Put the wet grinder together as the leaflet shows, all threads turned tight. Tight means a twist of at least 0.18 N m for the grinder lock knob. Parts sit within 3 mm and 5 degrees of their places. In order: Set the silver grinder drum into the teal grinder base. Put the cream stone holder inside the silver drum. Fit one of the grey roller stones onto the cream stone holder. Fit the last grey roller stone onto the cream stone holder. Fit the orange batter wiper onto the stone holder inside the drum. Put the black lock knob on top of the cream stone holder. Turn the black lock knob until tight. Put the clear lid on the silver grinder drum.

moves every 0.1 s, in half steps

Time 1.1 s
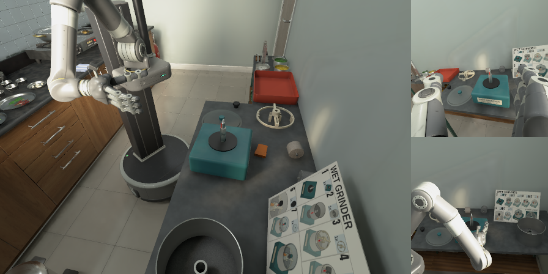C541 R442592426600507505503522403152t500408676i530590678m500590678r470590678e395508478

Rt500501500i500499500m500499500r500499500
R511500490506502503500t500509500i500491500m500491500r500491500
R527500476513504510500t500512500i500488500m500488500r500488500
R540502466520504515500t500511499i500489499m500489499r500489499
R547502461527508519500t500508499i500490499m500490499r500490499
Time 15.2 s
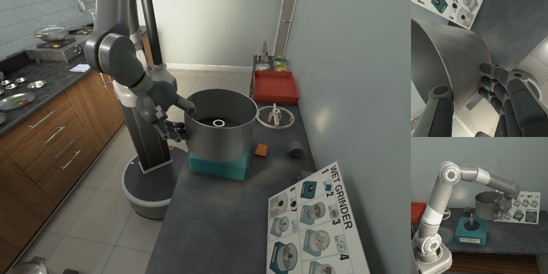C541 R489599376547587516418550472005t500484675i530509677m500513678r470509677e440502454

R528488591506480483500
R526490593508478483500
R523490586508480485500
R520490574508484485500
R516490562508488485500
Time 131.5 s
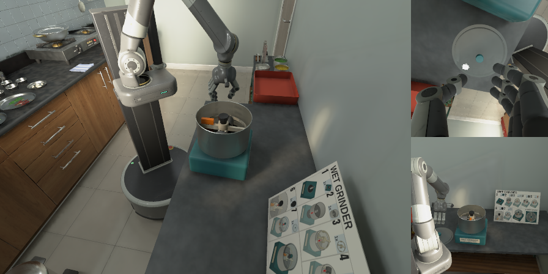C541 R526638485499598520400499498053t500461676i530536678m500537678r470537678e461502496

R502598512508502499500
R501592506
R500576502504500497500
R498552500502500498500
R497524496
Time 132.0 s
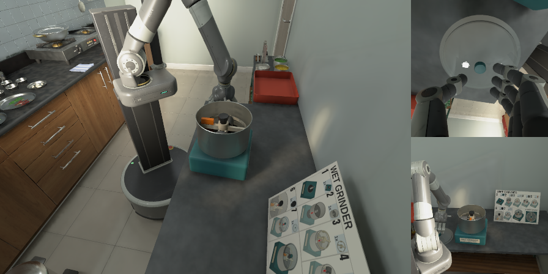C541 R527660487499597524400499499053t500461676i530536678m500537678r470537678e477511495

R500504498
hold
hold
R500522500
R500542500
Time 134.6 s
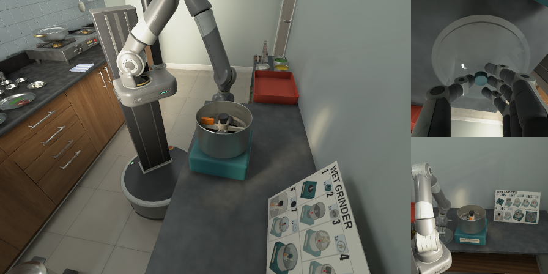C541 R527669487499597524400500499026t500478675i530520677m500527678r470517677e483516493

R500424500500502500500t500501500i500504501m500494499r500504501
R499404496500504500500t500501500
R499398496500506500500m500494498
R499396494500506500500m500493498
R499398492500504502500t500503499r500499500
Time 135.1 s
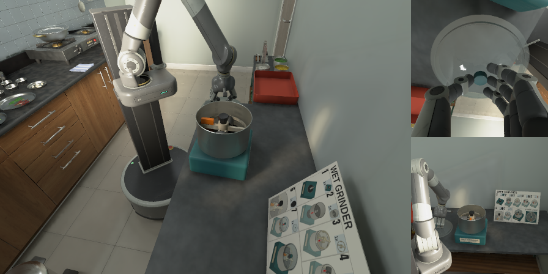C541 R527644486501597524400501503027t500476676i530523678m500526679r470521677e464503495

R500398488500506502500t500504499i500499500
R502398486500506502500
R500398482500506502500t500505499m500493498r500499500
R499400476500506502500
R498404468500506502500
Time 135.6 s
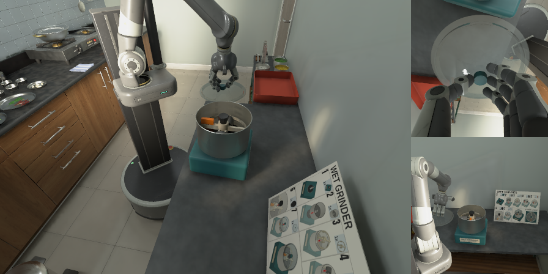C541 R526615482502597523400500509026t500476676i530523678m500526679r470519677e445496492

R499408460500506500500t500503499m500494499
R499410450500506500500t500502499i500501500r500501500
R498422436500506502500m500495498
R498438422500506502500t500502499m500495498
R498460411500506502500t500502499
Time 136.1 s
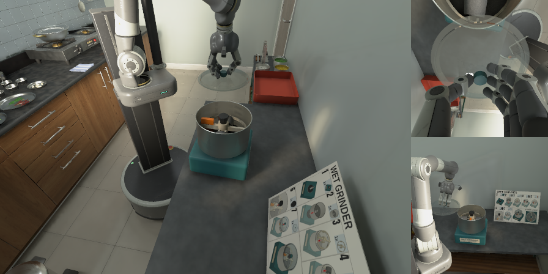C541 R526593466504597523401500515027t500476676i530523678m500526679r470520677e438494488

R497482404500506502500t500503499m500494499
R497500402500506500500t500505499i500499500r500499500
R497510400498506500500t500506498m500493498
R495518400498506500500e555518487
R495522400500506500500m500494498
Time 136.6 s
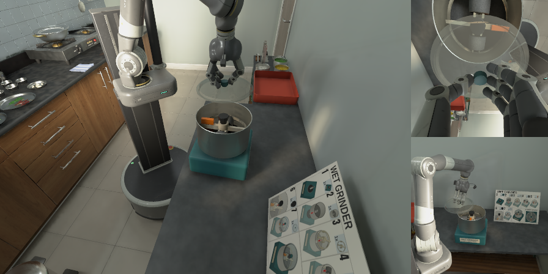C541 R524593438504597523402499521026t500476676i530523678m500525679r470519677e450498484

R495526404500506500500t500504499
R496532406498506498500t500503499
R497540430498504498500m500494498r500501500
R497546464i500501500
R498538488t500502499
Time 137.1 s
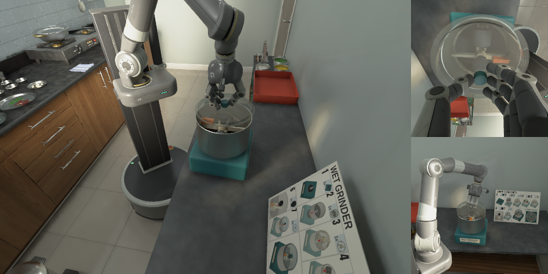C541 R523603417505597523403499525026t500476676i530522678m500526679r470520677e463504476

R500516500t500503499
Rt500504499m500493498r500499500
Rt500506499i500499500
Rt500506498i500498500m500493498
R500500500r500499500
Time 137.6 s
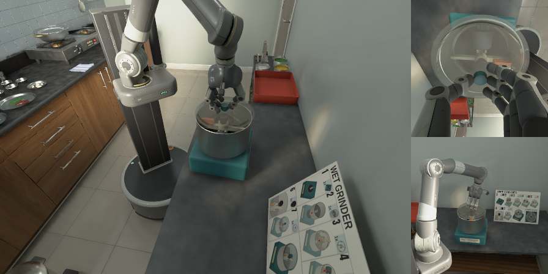C541 R523605417505597522403500525026t500476676i530523678m500525679r470519677e464505476

Rt500504499m500494499
Rt500503499i500501500r500501500
R500500500t500502499m500494498
Ri500502500m500495498
hold
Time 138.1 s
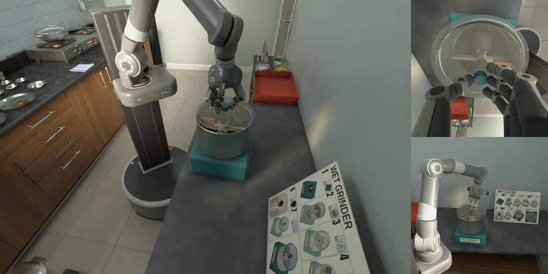C541 R524606417505597522403500525026t500476676i530523678m500525679r470520677e464505476

Rm500494498
R498500500t500506498i500499500m500493498r500499500
R496512503502500502500i500498500
R494526503t500507498r500498500
R496530501m500492498
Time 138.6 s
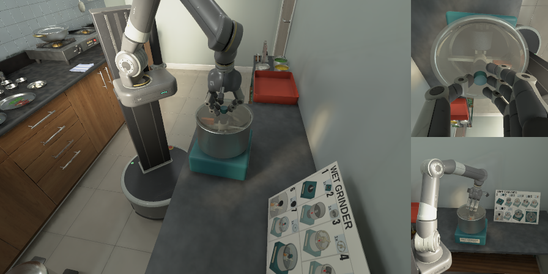C541 R523610417505597523403499525026t500477676i530522678m500525678r470519677e465505476

R498526498t500505499m500493499
R498520500m500494499r500501500
Ri500501501m500495499
R500518500502500502500
hold
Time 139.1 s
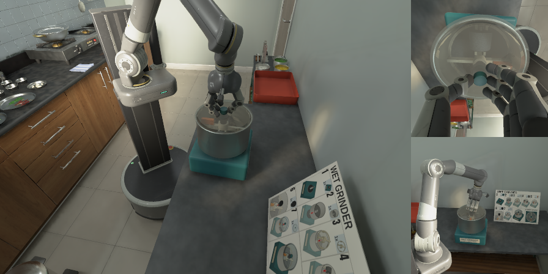C541 R523610417504597523403498525026t500476676i530521676m500525678r470519677e466506475

R498516500
Rt500506498
R498510500
R498506500t500504499i500500501m500496499
R498504500t500501500m500499500
Rt500499500i500501500m500501500r500501500
Rt500498500i500503500m500502500r500503500
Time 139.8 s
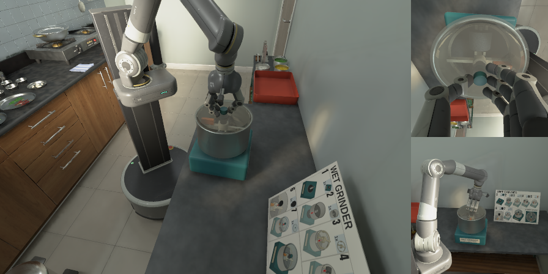C541 R523610417504597523403498525027t500475676i530521677m500526679r470519677e466506475

Rt500497500i500504500m500503500r500504500
Rt500496500i500506500m500504500r500505500
Rt500489500i500515502m500508500r500511501
Rt500491500i500518503m500505500r500510501
Ri500518503
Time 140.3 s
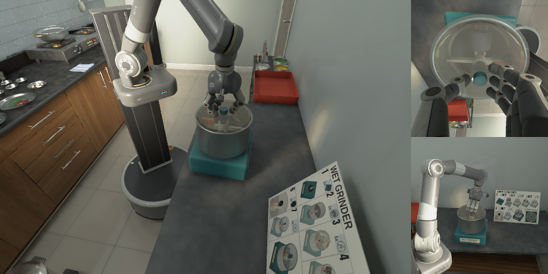C541 R523610417504597523403498525043t500467676i530529676m500533679r470529678e466506475

Ri500516503r500504500
R498500500i500514502m500500499
R498478500
R498448500
R500424500i500494500
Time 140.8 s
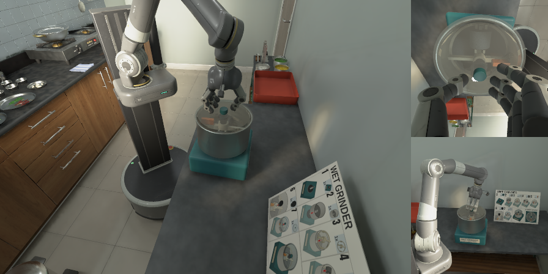C541 R523605417504597523403498525046t500464676i530545679m500533678r470533678e464505476

R500414500i500489500
R500412500
R500412500
R500420500i500497500
R500434500
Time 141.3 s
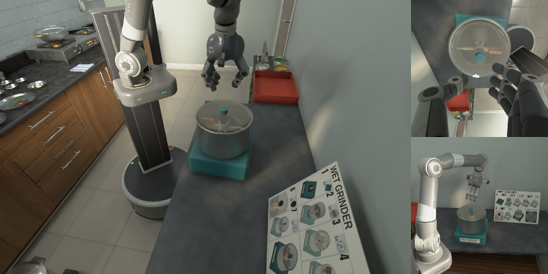C541 R522581417504597523403498525046t500464676i530535679m500533678r470533678e457501477

R502462500
hold
hold
hold
R498500500
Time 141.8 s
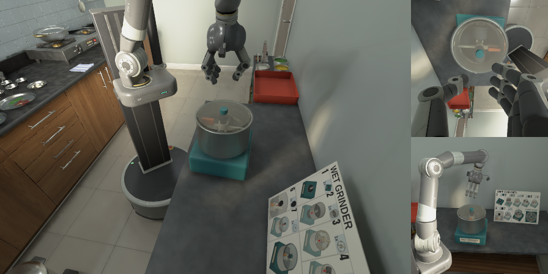C541 R523576417504597524403498525046t500464676i530534679m500533678r470533678e457501477

hold
R498500500
hold
hold
hold
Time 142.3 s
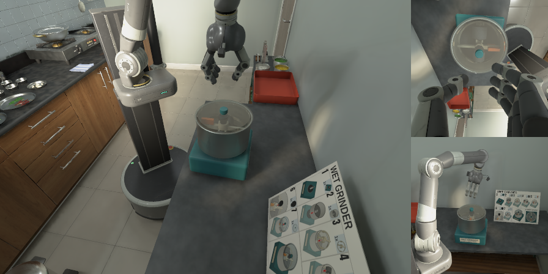C541 R522576417504597524403498525046t500464676i530534679m500533678r470533678e457501477

hold
hold
hold
hold
hold
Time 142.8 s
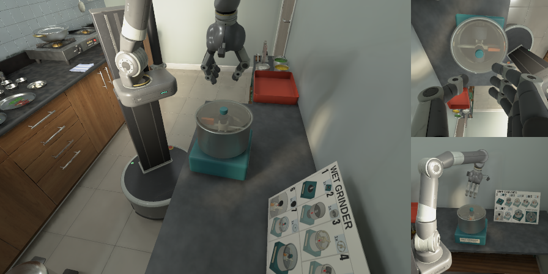C541 R522576417504597524403498525046t500464676i530534679m500533678r470533678e457501477

done
